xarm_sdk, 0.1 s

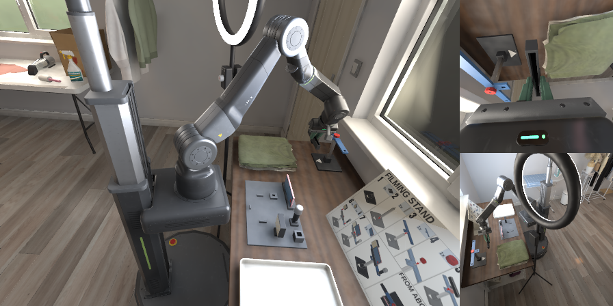R 642 197 206, 11 48 -87, -97 23 0, 15. Base. Camera 32 -608 743, 19 79 -59, 98 -19 6
arm.set_servo_cartesian([642.5, 197.5, 205.9, 180.0, 29.4, -103.4])
arm.set_gripper_position(115)
base.move(0.0, 0.0, 0.0)

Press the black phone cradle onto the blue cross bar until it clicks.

arm.set_servo_cartesian([684.4, 219.8, 219.3, 180.2, 29.6, -103.4])
arm.set_gripper_position(1)
